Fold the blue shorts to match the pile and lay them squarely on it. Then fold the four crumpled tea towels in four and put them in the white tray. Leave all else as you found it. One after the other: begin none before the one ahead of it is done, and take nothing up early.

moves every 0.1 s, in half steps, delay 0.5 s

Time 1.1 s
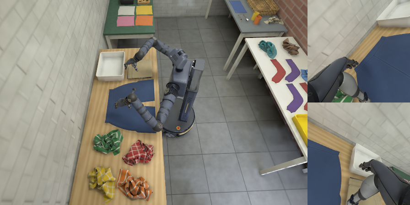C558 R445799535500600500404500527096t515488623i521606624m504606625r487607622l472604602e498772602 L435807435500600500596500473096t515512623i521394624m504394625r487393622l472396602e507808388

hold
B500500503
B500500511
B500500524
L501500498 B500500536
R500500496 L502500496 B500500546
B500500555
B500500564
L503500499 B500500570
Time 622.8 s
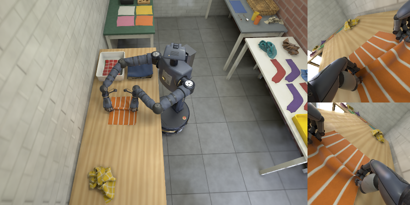C558 R397848453509600500513499401000t516544622i521559625m504559624r487555621l472557610e424786545 L448848452491600500515501599000t516456622i521442625m504442624r488446622l472444609e508787418

R500446500496500500500 L500446500496500500500e504448509
R499448502494502499500t503520491 L500446500494500499500e504442515
R501448503494502499500l500499500 L501448503494498499500e504440520
R501446503493500501500i499483494 L501446503493498501500e506436523
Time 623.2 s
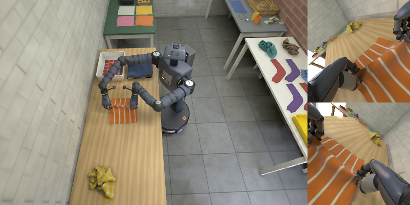C558 R396835453509600500513499401000t516544622i521559625m504558624r487554621l473556609e424780545 L448834452492600500515501599000t515456622i520441625m504442625r488446622l472445609e509774419

R500446500493500501500r500499500 L502446501493500501500e508446520
R500446500493500501500m500493497 L500446500493500501500e507452521
R500448500493502501500t503521490 L500448500491500500500e511448523
R497448505493508501500r500499500 L497448501491506500500e513454518
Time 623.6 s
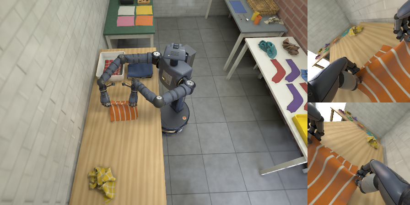C558 R396823453509600496512495401000t516544622i521559626m504558625r487554621l472556610e424776548 L448823452492600497515504599000t515456622i520441625m504442625r488447622l472445609e510762422

R496448512494516499500l500499500 L495448502494514499500e515468505
R494450517494518499500i500482493 L491450500496518500500t503480490e515474501
R492454521495518502500 L487454500495518502500m501507497
R488458525495518502500 L482456500495516502500
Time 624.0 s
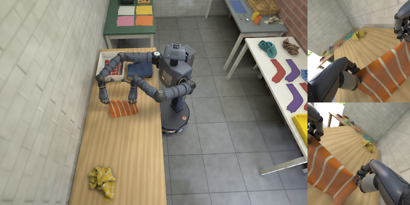C558 R396812453508599491512490401000t516544622i520559626m503558625r487553621l472555609e424772550 L448812452491599491514510598000t515456622i520441625m504442625r488447622l472445609e512750426

R485460530496516500500 L479460501495516502500
R483462534496516500500 L478462500495516502500
R482462536495516502500 L477466502496514503500
R483466538495516502500 L475466501496514503500
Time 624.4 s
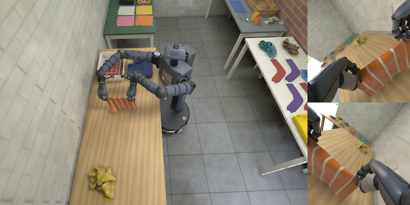C558 R395802456507599486501486401000t516544622i522559626m503558625r487552621l472554609e425767557 L446802452490599488524514596000t515456622i520441625m504442625r488447622l472445609e515744428

R483470538496514500500 L477468502495514502500
R485476530497510501500 L479474501496512500500
R489482521497508501500e506488519 L485484499497508501500
R495492511 L492492498
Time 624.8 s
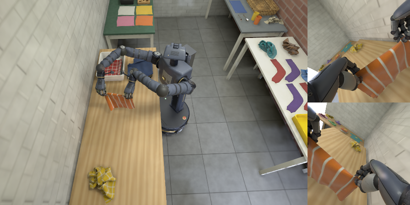C558 R391793463504598481487482403000t516544622i523558626m503558624r487552621l472554609e426764565 L441793452487598486536518592000t516456622i520441625m504442625r488447622l472445609e516741428

hold
R500500500
hold
hold
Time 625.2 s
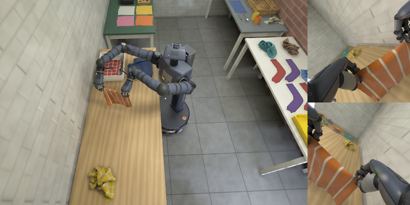C558 R388788469501598478480479404000t516544622i523558626m503557624r487552621l472554609e427762571 L437787452486598484543521588000t516456622i520441625m504443625r488447622l472445609e516740430

hold
hold
hold
hold
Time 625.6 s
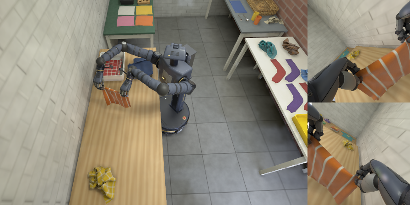C558 R388787470501597478479478405000t516544622i523558626m503557624r487552621l472554609e427762572 L436787452485598484544521587000t516456622i520441625m504443625r488447622l472445609e516740430

hold
hold
hold
hold
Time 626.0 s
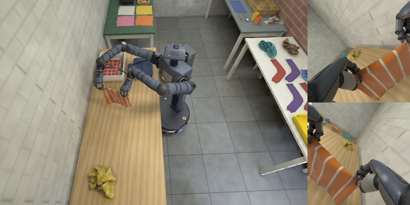C558 R388787470501597478479478405000t516544622i523558626m503557624r487552621l472554609e427762572 L436787452485598484544521587000t516456622i520441625m504443625r488447622l472445609e516740430

hold
hold
hold
hold
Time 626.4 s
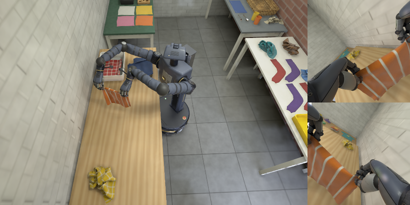C558 R388787470501597478479478405000t516544622i523558626m503557624r487552621l472554609e427762572 L436787452485598484544521587000t516456622i520441625m504443625r488447622l472445609e516740430

hold
hold
B500500496
B500500488
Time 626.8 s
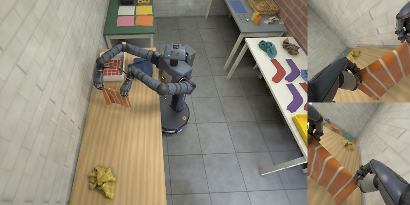C558 R388787470501597478479478405000t516544622i523558626m503557624r487552621l472554609e427762572 L436787452485598484544521587000t516456622i520441625m504443625r488447622l472445609e516740430

B500500476
L500500504 B500500464
R499500506 B500500453
B500500445
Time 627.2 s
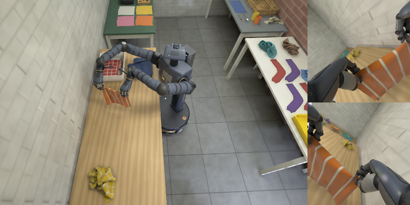C558 R387787471501598478478479405000t516544622i523558626m503557624r487552621l472554609e428762572 L436787453485598484544521587000t516456622i520441625m504443625r488447622l472445609e516740430

R500498504 L499498502500502500500 B500500437
R499498502500502500500 B500500431
B500500425
L501500503 B500500422
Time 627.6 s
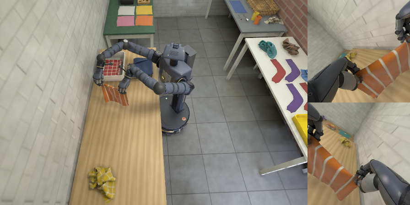C558 R382787491499598478467479408000t516544622i523558626m503557624r487552621l472554609e433762585 L428787467483598486554521582000t516456622i520441625m504443625r488447622l472445609e507740434

B500500420
B500500421
B500500422
R503498499 B500500426
